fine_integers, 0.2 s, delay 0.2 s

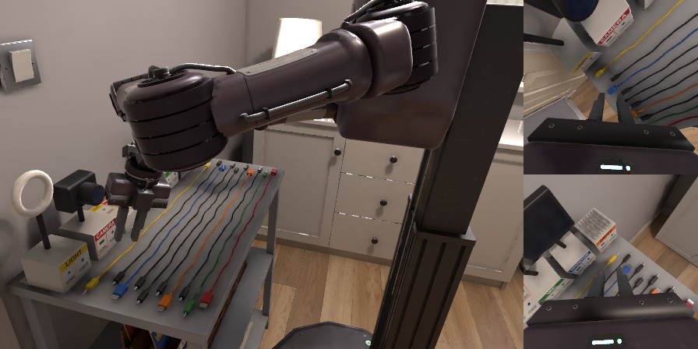R 512 -277 125, 47 -35 -81, -68 -73 -7, 21. L 510 241 118, 23 24 -94, -68 -66 -33, 21. Base. Camera 125 759 567, 19 -87 -45, -97 -24 5
51212,-27709,12495,26391,-10688,8886,2106,50961,24126,11813,-25990,10997,-1764,2142,0,0,0

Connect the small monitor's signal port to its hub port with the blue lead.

50987,-29240,9970,24240,-14647,7220,2106,50886,25650,9205,-22756,14449,2485,2142,8,6,0
